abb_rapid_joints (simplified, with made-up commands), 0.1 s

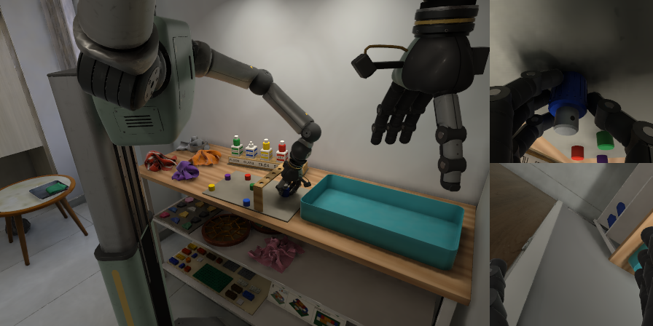R joints -26 141 25 99 -69 42 40, 516 -385 511, 0 0 -100, 0 100 0, 126, tips 0 -75 145, 23 74 147, 0 74 147, -23 74 147. L joints 66 36 -108 76 -76 -16 170, 435 354 36, -22 31 -93, -81 -58 0, 31, tips 0 22 145, 23 -17 145, 0 -26 147, -23 -16 145. Torso joints 926. Base. Camera 289 -753 670, -2 91 -41, 100 0 -5
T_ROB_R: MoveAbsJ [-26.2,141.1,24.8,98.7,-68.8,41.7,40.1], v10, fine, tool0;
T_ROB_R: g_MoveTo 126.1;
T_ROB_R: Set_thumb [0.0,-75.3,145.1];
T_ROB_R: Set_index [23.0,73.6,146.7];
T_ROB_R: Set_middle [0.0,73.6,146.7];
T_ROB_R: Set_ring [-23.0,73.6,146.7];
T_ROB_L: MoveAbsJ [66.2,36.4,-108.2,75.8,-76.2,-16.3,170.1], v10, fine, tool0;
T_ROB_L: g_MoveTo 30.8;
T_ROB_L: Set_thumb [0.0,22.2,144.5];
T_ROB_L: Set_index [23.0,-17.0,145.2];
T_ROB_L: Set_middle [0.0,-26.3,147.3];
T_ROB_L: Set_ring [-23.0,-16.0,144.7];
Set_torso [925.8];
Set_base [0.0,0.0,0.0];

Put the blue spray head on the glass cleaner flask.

T_ROB_L: MoveAbsJ [67.9,37.1,-107.4,78.9,-78.6,-16.5,171.3], v150, fine, tool0;
T_ROB_L: g_MoveTo 15.5;
T_ROB_L: Set_thumb [0.0,15.1,142.5];
T_ROB_L: Set_index [23.0,-18.0,145.2];
T_ROB_L: Set_middle [0.0,-14.3,144.8];
T_ROB_L: Set_ring [-23.0,-17.0,145.7];
